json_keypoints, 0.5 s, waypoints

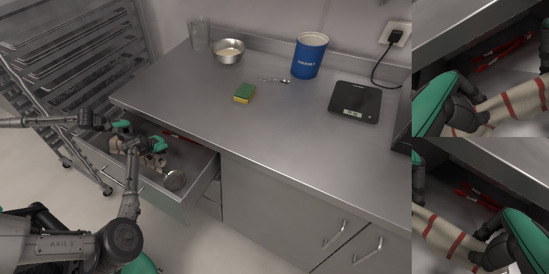R 511 -69 127, -6 21 -98, 100 2 -6, 13, tips 17 25 125, 25 53 126, 7 53 127, -10 43 57, -22 41 52. L 516 71 124, -4 -22 -98, -100 0 4, 2, tips 14 -31 124, 24 -47 125, 7 -49 125, -10 -43 56, -22 -42 51. Base. Camera 166 -614 885, 52 40 -75, 54 -84 -7
{"right": {"points": [518.1, -94.5, 244.4, 494.3, -69.5, 128.3, 527.5, -68.8, 126.4], "thumb": [16.7, 24.8, 125.3], "index": [25.0, 52.7, 126.5], "middle": [7.0, 53.5, 127.1], "ring": [-10.4, 42.9, 56.9], "little": [-21.6, 41.4, 51.6]}, "left": {"points": [520.8, 96.9, 240.8, 505.1, 71.0, 124.1, 527.3, 71.1, 123.2], "thumb": [14.3, -30.9, 124.4], "index": [24.0, -47.5, 124.8], "middle": [6.6, -48.8, 124.9], "ring": [-10.0, -43.1, 55.9], "little": [-21.7, -41.5, 51.2]}, "base": [0.0, 0.0, 0.000]}

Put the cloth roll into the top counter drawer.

{"right": {"points": [514.1, -94.7, 177.5, 497.4, -69.3, 61.0, 518.3, -68.9, 59.9], "thumb": [15.6, 41.8, 121.2], "index": [21.9, 43.2, 123.6], "middle": [6.0, 43.5, 122.1], "ring": [-9.9, 43.1, 57.1], "little": [-21.3, 41.4, 51.7]}, "left": {"points": [519.8, 96.8, 174.4, 504.8, 70.8, 57.7, 524.8, 70.8, 56.9], "thumb": [16.3, -44.9, 120.4], "index": [21.9, -41.5, 121.8], "middle": [6.0, -44.6, 122.1], "ring": [-10.2, -43.4, 55.7], "little": [-21.3, -41.5, 51.2]}, "base": [0.1, 0.1, 0.000]}
